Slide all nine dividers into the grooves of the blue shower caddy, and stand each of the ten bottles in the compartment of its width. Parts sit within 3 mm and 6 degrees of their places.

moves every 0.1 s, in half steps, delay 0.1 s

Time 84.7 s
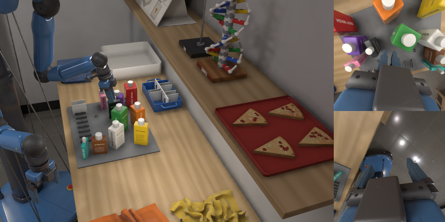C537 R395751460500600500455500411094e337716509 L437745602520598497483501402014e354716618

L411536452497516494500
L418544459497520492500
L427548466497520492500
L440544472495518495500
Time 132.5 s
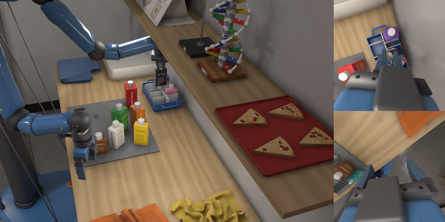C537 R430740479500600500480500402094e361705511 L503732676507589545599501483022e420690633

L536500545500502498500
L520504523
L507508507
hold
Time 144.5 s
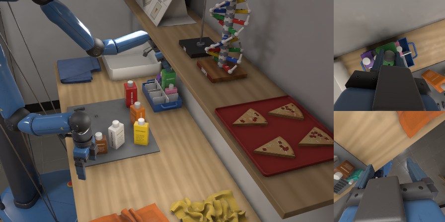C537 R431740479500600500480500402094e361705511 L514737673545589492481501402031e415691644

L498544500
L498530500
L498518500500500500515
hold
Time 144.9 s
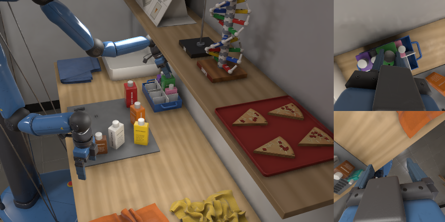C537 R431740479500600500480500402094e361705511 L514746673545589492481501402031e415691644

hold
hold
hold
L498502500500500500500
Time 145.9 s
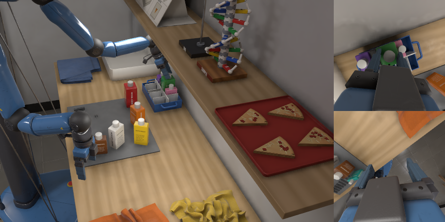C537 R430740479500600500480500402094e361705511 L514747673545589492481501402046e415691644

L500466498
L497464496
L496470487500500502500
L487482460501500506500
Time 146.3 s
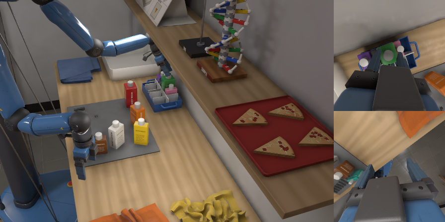C537 R430740479500600500480500402094e361705511 L514741672545589492481501402046e414691644

L478492433501500508500
L471500412502500510500
L467500398502500512500
L464502395502500512500
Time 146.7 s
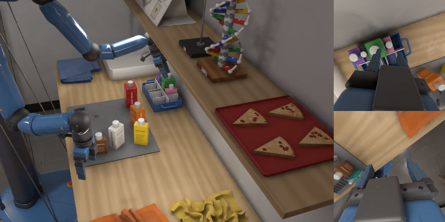C537 R430740479500600500480500402094e361705511 L510739659540591493481501402046e411695637

L464504395502500512500
L466506394500500512500
L466506396500500514500
L462504395503500516500
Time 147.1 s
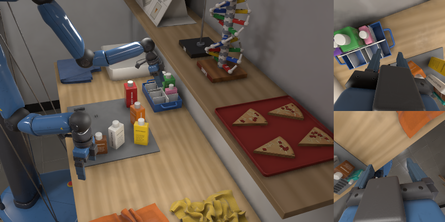C537 R430740479500600500480500402094e361705511 L502740635532595495482501402046e405699628

L460504395503500520500
L462502397503500520500
L464500396501500518500
L464500395500500514500
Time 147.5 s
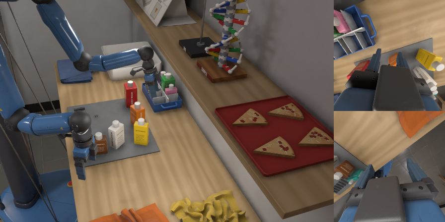C537 R430740479500600500480500402094e361705511 L493740612519598498482501402046e404699620

L464500395500500512500
L464502395502500512500
L466502396502502512500
L470504404500500512500
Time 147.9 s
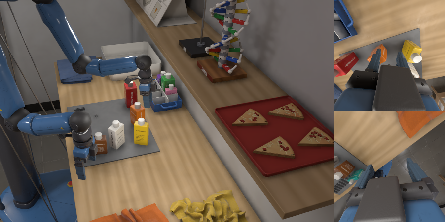C537 R430740479500600500480500402094e361705511 L485741589509600499482501402046e405698612

L471506414500500510500
L478506433499500508500
L484508456499500506500
L492510477
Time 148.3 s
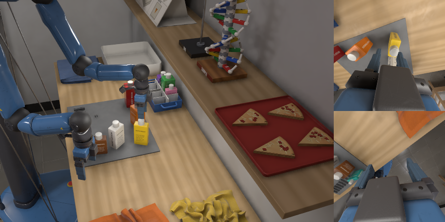C537 R430740479500600500480500402094e361705511 L479742570501600500482501402046e407696604

L497512494
L500508500500500500500
hold
hold
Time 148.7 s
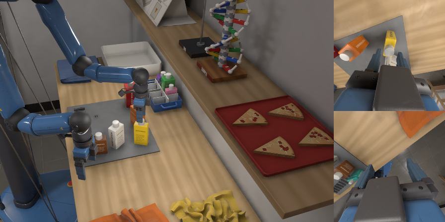C537 R430740479500600500480500402094e361705511 L478744567500600500482500402046e407695603

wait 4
L500500502
hold
hold
hold
L498512502
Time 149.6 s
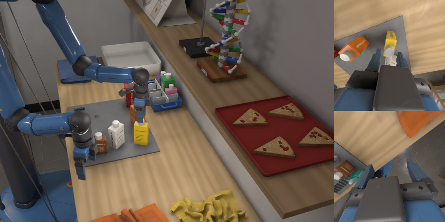C537 R430740479500600500480500402094e361705511 L478744567500600500482500402046e407695603

L500526502500502500500
L500532502
L500528500
L500516500
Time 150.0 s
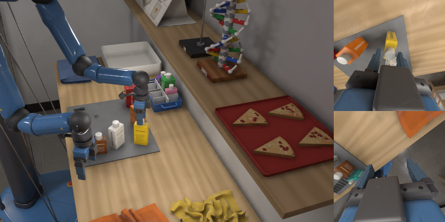C537 R430740479500600500480500402094e361705511 L478749567500600500481500402046e407696603

hold
L500500500
L500500500500500500460
L500500500500500500460
L500500500500500500460
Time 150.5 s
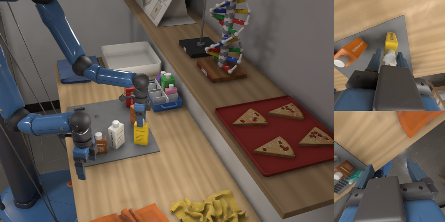C537 R430740479500600500480500402094e361705511 L478752567500600500481500402046e407696603

hold
L500500500500500500460
hold
hold
hold
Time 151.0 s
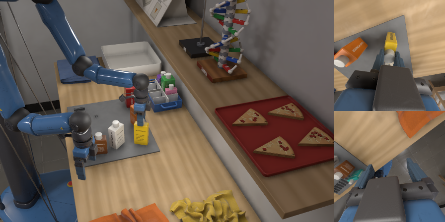C537 R430740479500600500480500402094e361705511 L478752567500600500481500402030e407696603

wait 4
L500492502
L503482508500498500500
L515476526500494500500
L526476546500492500500
L538474569500490500500
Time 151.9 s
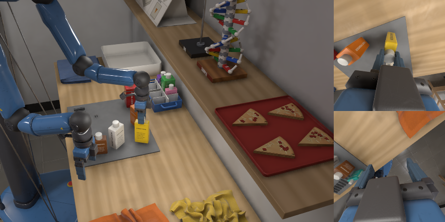C537 R430740479500600500480500402094e361705511 L480749570500600500483500401030e408696604

L543472586500488500500
L542472594500486500500
L540472593500486498500
L532472594500486500500
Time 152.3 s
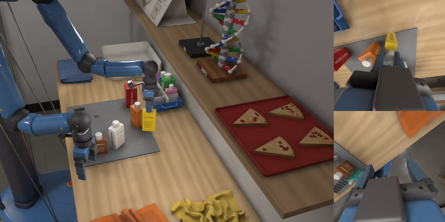C537 R431740479500600500480500402094e361705511 L489743587500600500492500400030e413694610

L525472597500488500500
L511472600502488500500
L499474602502488500500
L487476602500488500500
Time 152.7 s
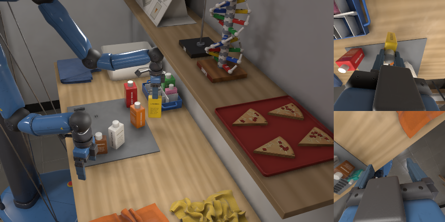C537 R431740479500600500480500402094e361705511 L494738609500600500502500400030e416693618

L481480603500488500500
L478484601502488500500
L481486603502490500500
L485488602500490500500
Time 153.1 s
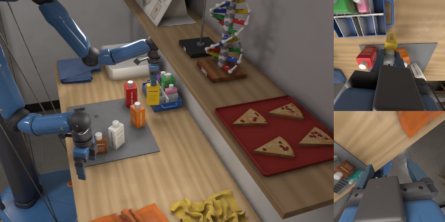C537 R430740479500600500480500402094e361705511 L491733632500600500511500401030e413695626

L487490604500488500500
L489490605500488500500
L489490603500490500500
L489492603502490500500
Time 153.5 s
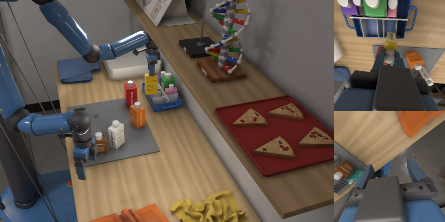C537 R430740479500600500480500402094e361705511 L488732655500600500520500402030e413694635

L491494603502488500500
L492494597500488500500
L492496586500490500500
L496498570502492500500
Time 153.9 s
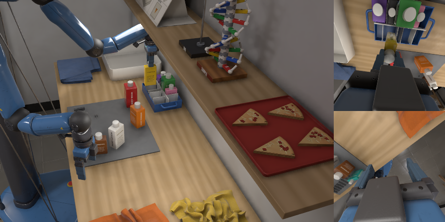C537 R430740479500600500480500402094e361705511 L486731677500600500528500404030e415690645

L496500551502494500500
L497504529500496500500
L500506510
hold
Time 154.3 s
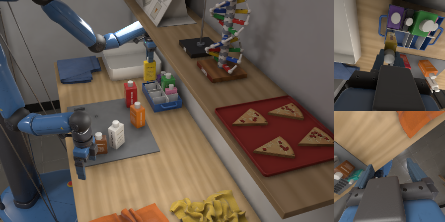C537 R430740479500600500480500402094e361705511 L485731689500600500533500405030e417688651

hold
hold
hold
hold
L500508500502500500500
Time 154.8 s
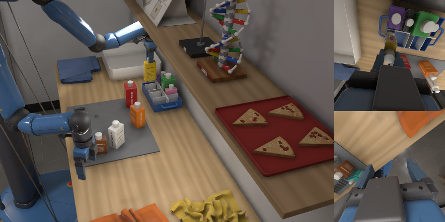C537 R430740479500600500480500402094e361705511 L485732690500600500533500405030e417688651

L500520500504500501500
L500530498
L500534498
L498540500
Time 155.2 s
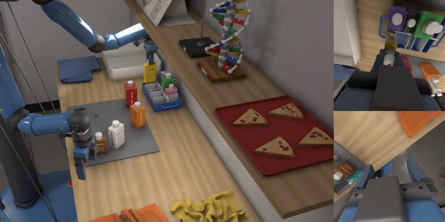C537 R430740479500600500480500402094e361705511 L485736690499600502533502406030e416688650

L498546500
L498548500
L500544500
L500530500
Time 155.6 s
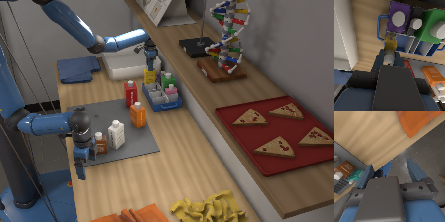C537 R430740479500600500480500402094e361705511 L485747690499600502533502405030e416689650

L500518500500500500516
hold
hold
hold
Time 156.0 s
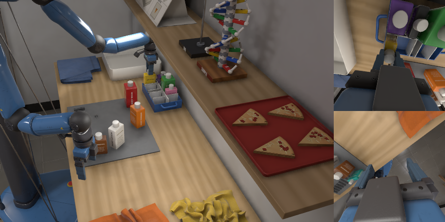C537 R431740479500600500480500402094e361705511 L485752690499600502533502405030e416689650

hold
hold
hold
hold
hold
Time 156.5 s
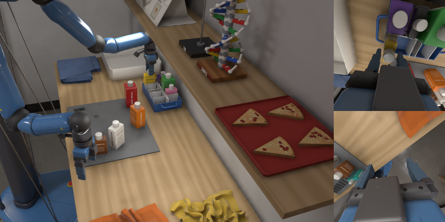C537 R430740479500600500480500402094e361705511 L485752690499600502533502405046e416688650

hold
hold
L500484500
L500468498
L497460494500510498500
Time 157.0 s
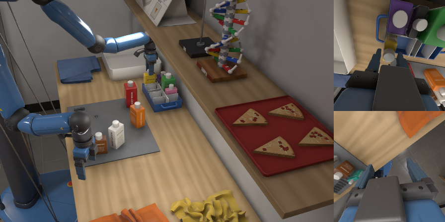C537 R430740479500600500480500402094e361705511 L485750690499600502533502406046e416689650

L492462489502522498500
L484470476502530498500
L477478461499534496500
L471486446499536496500
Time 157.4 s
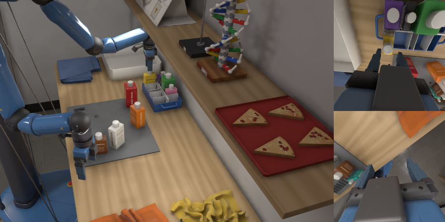C537 R430740479500600500480500402094e361705511 L483742687501600502519502402046e413691647

L465492437499536496485
L459496428500536498500
L458498420500536498500
L457500416497536496500
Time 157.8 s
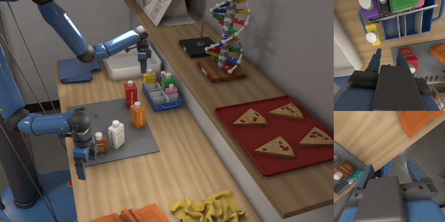C537 R430740479500600500480500402094e361705511 L476740673505600501491502400042e402699639

L457502414497536496500
L459502412497536496500
L458502408497536496500
L456504408498536498500
